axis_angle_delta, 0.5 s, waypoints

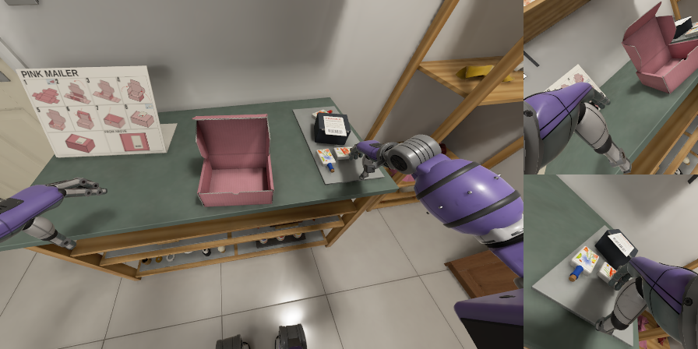R 528 -397 798, 11 -12 -99, 99 -4 11, 65, tips 15 6 124, 21 86 125, 4 87 125, -13 88 121. L 401 340 905, 25 -8 -97, -91 32 -26, 96, tips 15 12 123, 21 -105 124, 4 -106 125, -12 -107 122. Base. Head -9 52. Camera 172 -11 1268, 61 -9 -78, -15 -99 0

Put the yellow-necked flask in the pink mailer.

right position: 3.6 0.1 1.7; rotation: -0.93 0.37 -0.06 18.2; gripper: 6.6; thumb: 0.0 0.0 0.0; index: 0.0 0.1 0.0; middle: 0.0 0.1 0.0; ring: 0.0 0.0 0.0
left position: 0.0 0.0 0.0; rotation: -0.62 0.42 0.66 0.2; thumb: 0.0 0.0 0.0; index: 0.0 0.0 0.0; middle: 0.0 0.0 0.0; ring: -0.1 0.0 0.0
